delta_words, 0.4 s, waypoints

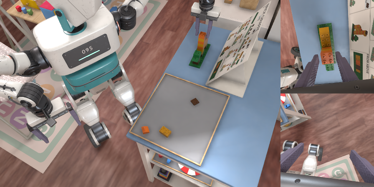R -405 839 415, 0 100 0, -86 0 -50, 128. L 224 908 964, 0 100 0, 89 0 -45, 46. Camera 1829, -9 82 56, 99 11 0

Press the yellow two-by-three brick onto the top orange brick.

R right 0 L left 3 up 15 near 7 ccw 1
